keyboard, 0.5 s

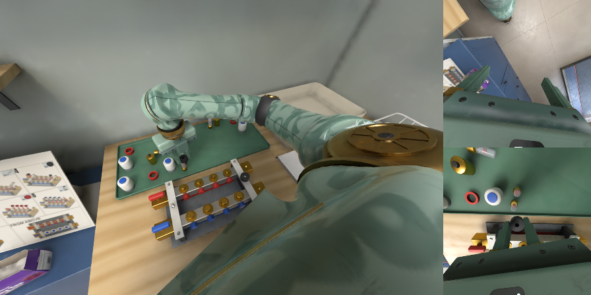R -129 407 299, 2 100 1, 79 -2 61, 27. L -446 288 -273, -1 100 0, -31 0 -95, 110. Base. Head -42 50. Camera 1411, 0 77 64, 100 0 0

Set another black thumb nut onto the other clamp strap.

R> a7 r12 s63 k1 q46 x3
